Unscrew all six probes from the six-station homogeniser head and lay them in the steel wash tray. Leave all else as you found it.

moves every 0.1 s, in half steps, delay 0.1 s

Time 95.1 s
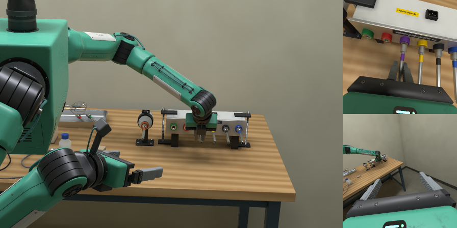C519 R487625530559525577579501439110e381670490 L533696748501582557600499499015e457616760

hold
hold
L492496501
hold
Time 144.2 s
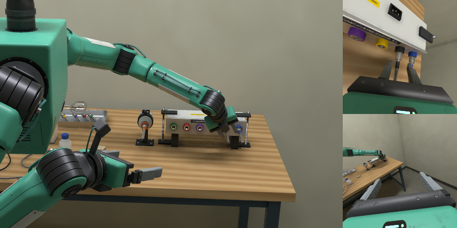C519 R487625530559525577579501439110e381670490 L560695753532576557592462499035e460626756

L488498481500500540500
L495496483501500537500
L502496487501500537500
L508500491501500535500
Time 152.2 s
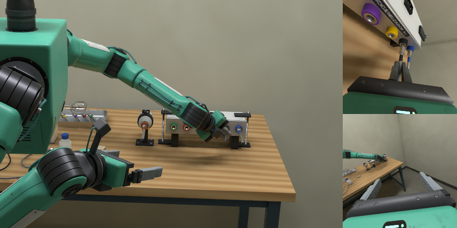C519 R487625530559525577579501439110e381670490 L559694747563553557565424499009e450631759

hold
L498496494501500483500e499504498
L499496492502498466500
L498498494502498460500
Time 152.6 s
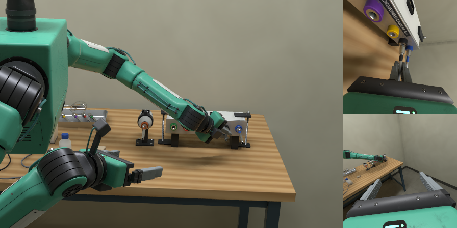C519 R487625530559525577579501439110e381670490 L559694746569544557554416500009e449632759

L497500499500500460500
L499498503500500460500
L499498503501500462500
L497498499500500475500
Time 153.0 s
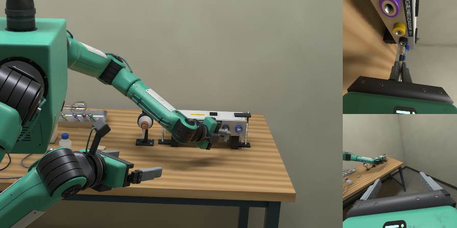C519 R487625530559525577579501439110e381670490 L560694746579523557528404500009e446638758

hold
hold
hold
L498490492501500504500
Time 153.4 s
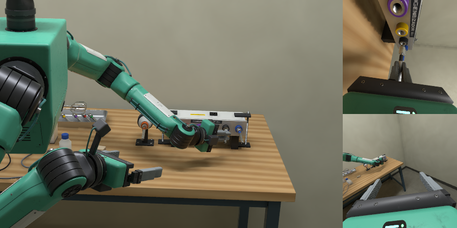C519 R487625530559525577579501439110e381670490 L559694745580519557524403500009e446639758

L497484484501498508500
L496476487500498515500
L496470493498496521500
L494464502501496529500
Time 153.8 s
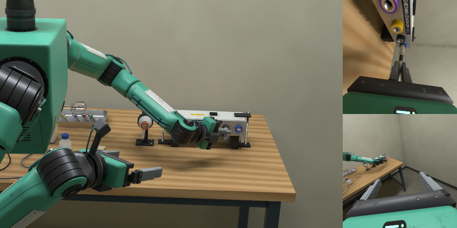C519 R487625530559525577579501439110e381670490 L559690743576528558534406500009e446636759

L492458501501496535500
L489456499499496538500e514460510
L489456499499496538500e519460507
L490456501500496540500
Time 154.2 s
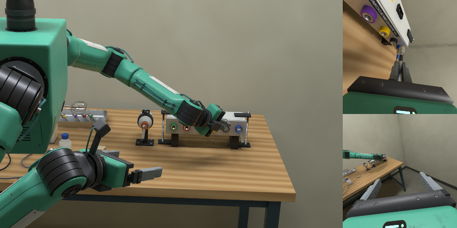C519 R487625530559525577579501439110e381670490 L557682743565546561557418502009e449628761

L489454499500494540500
L489454499500494540500
L487454500500494540500
L480454504500494540500
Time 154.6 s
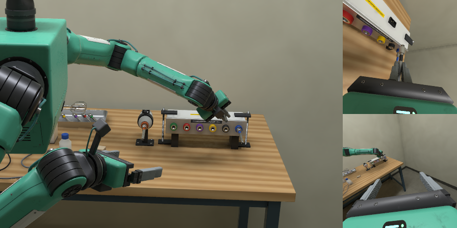C519 R487625530559525577579501439110e381670490 L555673744546563563578438505009e454623760

L469456510499494538500
L447462523499494536500
L425468536500492534500
L408482546500490525500
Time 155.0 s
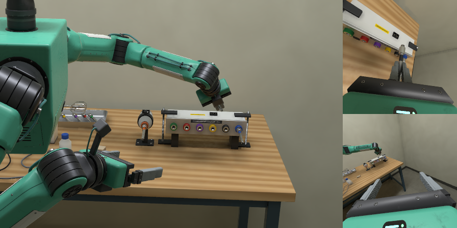C519 R487625530559525577579501439110e381670490 L545665748525573564592461509009e453617762

L399496553499490515500
L394508557499492509500
L392510557501492508500
L394510555501492508500
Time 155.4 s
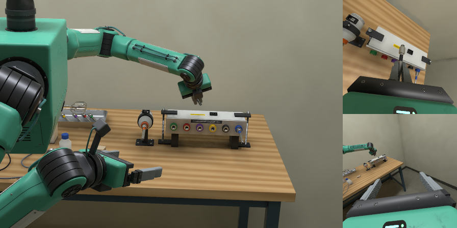C519 R487625530559525577579501439110e381670490 L527665758516575564594468514009e441614768

L394508555499492509500
L395508554498492507500
L395508554498492507500
L395508554500492506500
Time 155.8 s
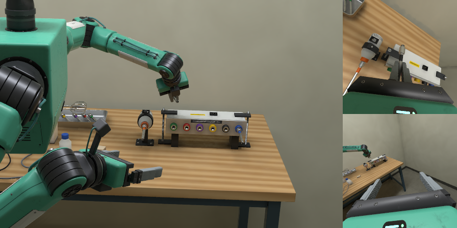C519 R487625530559525577579501439110e381670490 L505668769508576564594474520009e422607774

L394508555501492508500
L395508554499492509500
L395508554499492509500e419450496
L395508554498492507500e422454491
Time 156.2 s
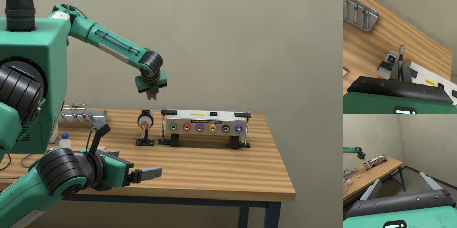C519 R487625530559525577579501439110e382670490 L481670782499577564594480526009e399594775

L395508552498492507500
L395506552498492507500
L395508552499492509500
L397506554501492508500
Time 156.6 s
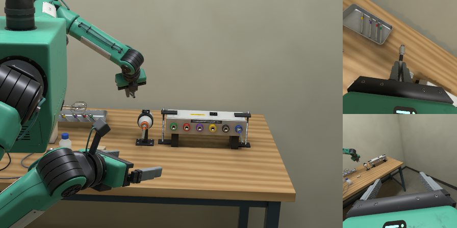C519 R487625530559525577579501439110e381669490 L459673794491578562594485532009e384583772

L397508554501492508500
L395508554498492507500
L395506552498492507500e452462473
L395506552498492507500e456470474
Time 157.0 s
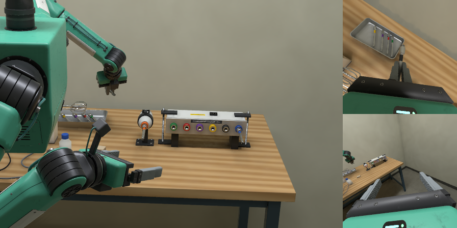C519 R487625530559525577579501439110e381669490 L437675805483578561592491537009e373574767

L397508552500494506500e463472476
L397508554500492506500e472472479
L397514554498492507500e480476483
L401524550498492507500e486488490
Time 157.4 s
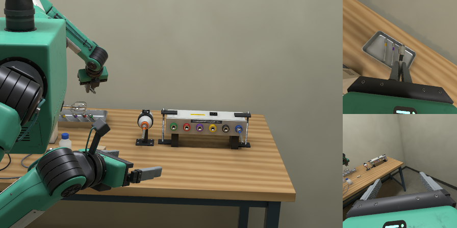C519 R487625530559525577579501439110e382670490 L415677817476578559591496542009e367569762

L402534548497492505500e492500496
L415550542497490503500e506510506
L425562536496490501500e515522514
L443566526496490499500e521530519
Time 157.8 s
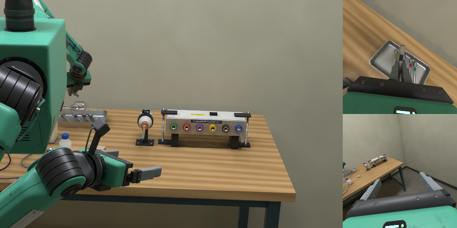C519 R487625530559525577579501439110e382670490 L396688826471578555588499548009e367570763

L457558518496492499500e520530517
L472544511497494499500
L483532505
L490514501500498500500
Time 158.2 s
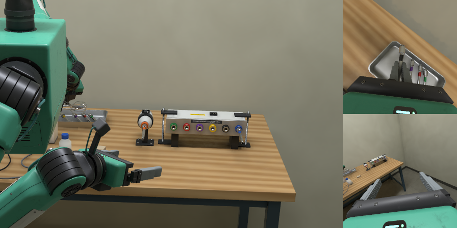C519 R487625530559525577579501439110e382670489 L390698830469580552586500552009e371576766

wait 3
L499498498
hold
L501498497
L501498496
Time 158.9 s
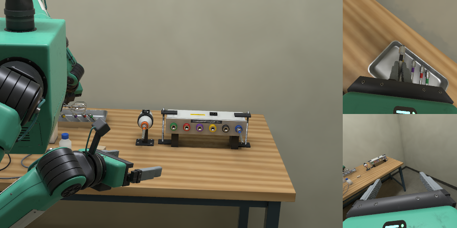C519 R487625530559525577579501439110e382670489 L389699830469580552585500552009e372576766

hold
hold
hold
L487502504
L475510508500498500500
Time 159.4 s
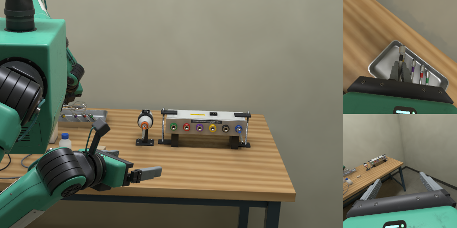C519 R487625530559525577579501439110e382670489 L389699829469580552585500552009e372576766

L471524509
L479536507
L489542504
L496540499500500500500e521530512
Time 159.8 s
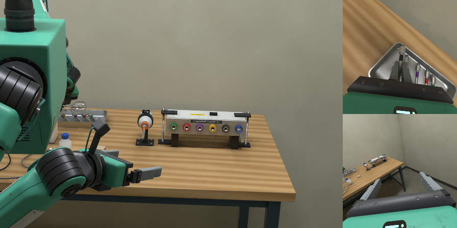C519 R487625530559525577579501439110e382670489 L384705831468580551585500553009e376580769

L499536496e516528510
L499528498
L499520498
L499514498500500500510
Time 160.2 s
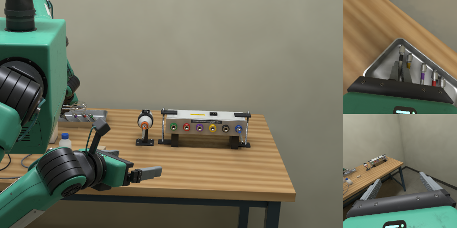C519 R487625530559525577579501439110e382670490 L384713832468580551585500553009e379585771

L499506498500500500506
hold
hold
hold
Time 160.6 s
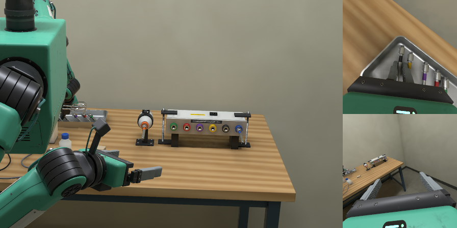C519 R487625530559525577579501439110e382670490 L384715832468580551585500553015e380586771

hold
L501480496
L501462496
L505442494
L510428493500502500511
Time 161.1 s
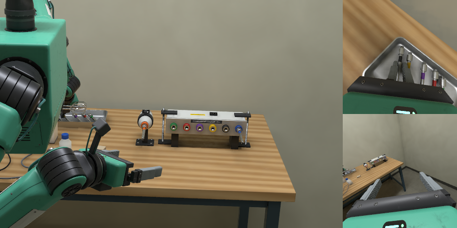C519 R487625530559525577579501439110e382670490 L384711831468580551585500553015e378583770

L522412491503506501500e451450471
L538404488505510503517
L553404483504512501500
L562410478504512501508
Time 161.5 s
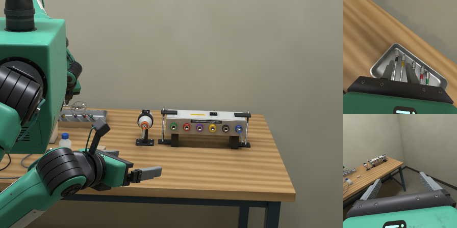C519 R487625530559525577579501439110e382670490 L390692829470579554587500549035e367570763

L577426471506512498500e482474483
L589444463505512496505e491490492
L598460458503510495500e503502501
L601472455501508496504e514510510
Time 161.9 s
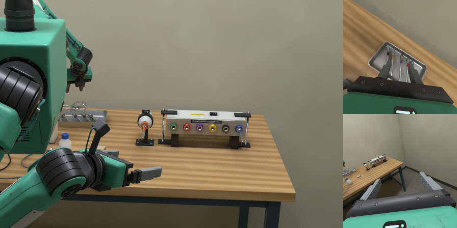C519 R487625530559525577579501439110e382670490 L407678823476577559591497541048e365567761

L603482455501508496500e520520517
L603484453502508493505e525524519
L603486453502508493500e530528522
L603486453502508493504e534532523
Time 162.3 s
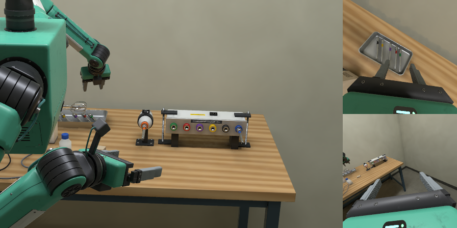C519 R487625530559525577579501439110e382670490 L429674813483578560593493536057e370571765

L603488453500508494500e537536524
L603488453500508494504
L603486453501508491500
L600486452502508493505
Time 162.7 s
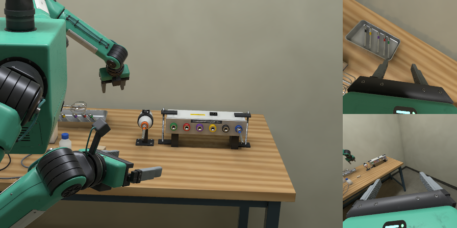C519 R487625530559525577579501439110e382670490 L448672805489578561594489531065e377577769

L600486452502508493500
L603486453500508494504
L601486453500508494500
L601486453502508493505
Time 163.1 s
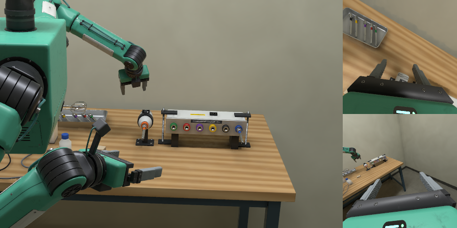C519 R487625530559525577579501439110e382670490 L473669794497578562595484525074e393589774

L603486453501508491500
L603484453501508491504
L600484452502508493500
L600486452502508493504
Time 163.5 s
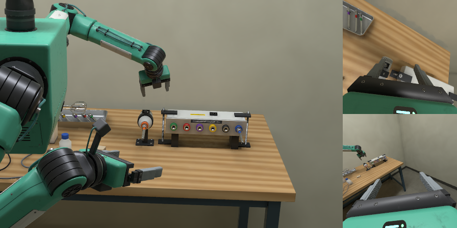C519 R487625530559525577579501439110e382670490 L495666785505578563596479519083e408599775

L601486453501508491500
L601486453499508492505e586538487
L600484452500508494500
L602482451502508493504
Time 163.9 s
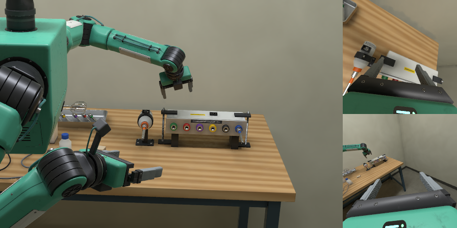C519 R487625530559525577579501439110e381670490 L514664776511577563596475515092e422607774

L600486452502508493500
L603484453501508491505
L601486453501508491500
L601486453501508491504
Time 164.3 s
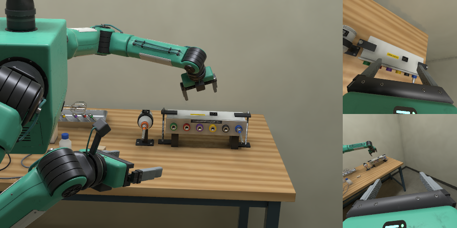C519 R487625530559525577579501439110e381670490 L536661766518576563595470509101e440613768

L600486452502508493500e585512456
L601492453499508492504
L600510458499508490500
L592534467498508488500
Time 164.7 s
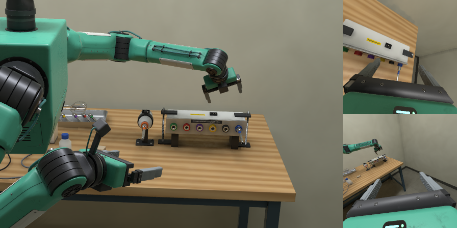C519 R487625530559525577579501439110e381670490 L557659757525574562594465504109e458617759

L574562481498506486500
L551580494496504487500
L531582505496504489500
L517570507497504490500
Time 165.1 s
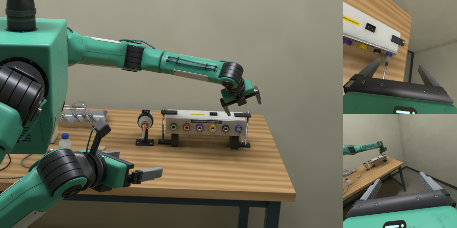C519 R487625530559525577579501439110e381670490 L575673752534573559590457501109e468625750

L509554508498502492500
L504538505498500494500
L501518502
L500504500
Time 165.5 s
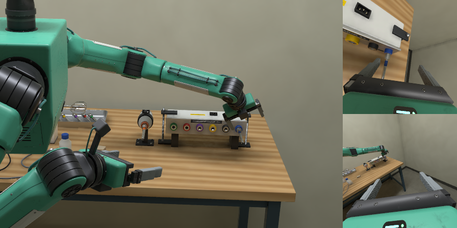C519 R487625530559525577579501439110e381670490 L577683753538572558588453501109e468629748

hold
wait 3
L496498501
hold
L496496501
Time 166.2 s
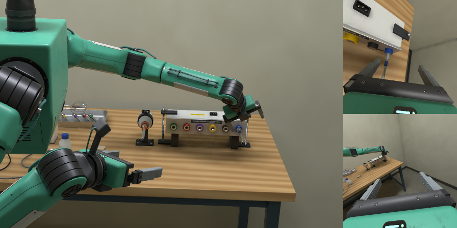C519 R487625530559525577579501439110e381670490 L577684754538572558588453501109e468629749

hold
hold
hold
L506516511500502494500
L515532522498504488500
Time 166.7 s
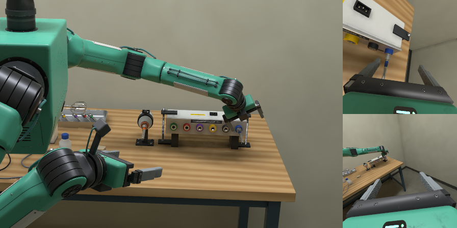C519 R487625530559525577579501439110e381670490 L577683754539572558588452500109e467629749

L519534526498502488500e502512493
L521520521501500489500e507508489
L524502509501500489500e513504488
L525492500499500490500e515502487
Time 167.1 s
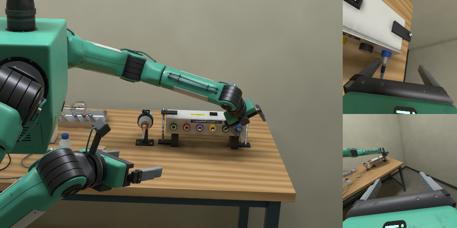C519 R487625530559525577579501439110e381670490 L582690759545569557584445500109e468631747

L530482497501502489500
L539478496500502487500
L545474496501502483500
L549470495501504477500
